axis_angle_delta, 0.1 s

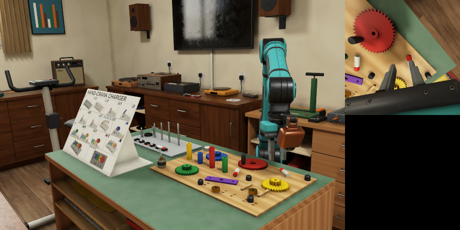R 596 432 66, 0 -1 -100, -87 49 -1, 31. Camera 1467 1044 446, -58 -79 -22, -80 60 -4

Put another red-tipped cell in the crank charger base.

position: -0.7 2.6 -1.6; rotation: 0.33 0.20 -0.92 1.6
